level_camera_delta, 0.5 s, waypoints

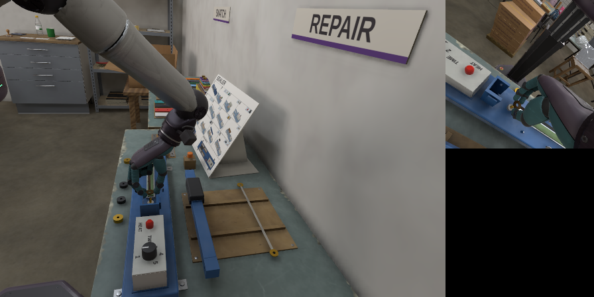R -148 410 546, 5 100 -4, -96 4 -29, 15, tips 15 32 125, 24 62 125, 7 62 125, -10 40 64, -22 40 57. Base. Camera 511, 4 45 89, 100 -8 0

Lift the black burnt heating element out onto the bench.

R491475533481495495485t500503499i500499499m500498499r500500500l500500500 B500500500
